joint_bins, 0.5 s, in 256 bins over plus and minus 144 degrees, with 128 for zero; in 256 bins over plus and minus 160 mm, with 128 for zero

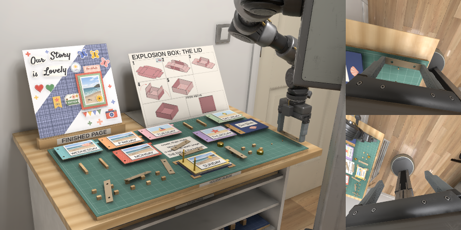R joints 158 7 -123 137 -27 33 -141, 305 -87 1318, 0 0 -100, 0 -100 0, 110. L joints 71 15 -106 74 -64 -12 -73, 524 150 884, 0 0 -100, -66 -75 0, 94. Torso joints 918. Base. Camera -842 189 1448, 89 27 -37, 30 -95 3

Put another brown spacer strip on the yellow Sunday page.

128 128 128 128 128 128 128 255 131 139 130 149 123 124 137 204 128 128 128 128
